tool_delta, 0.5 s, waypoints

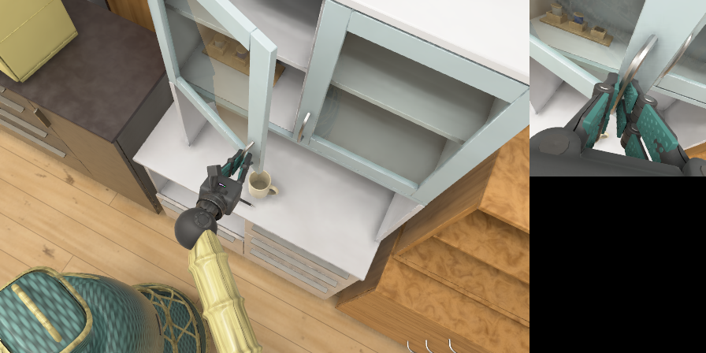R -9 953 418, 39 41 83, 91 -2 -42, 10. Camera 1490, 5 93 37, 100 -5 0

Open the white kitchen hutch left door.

R470443432507500498498
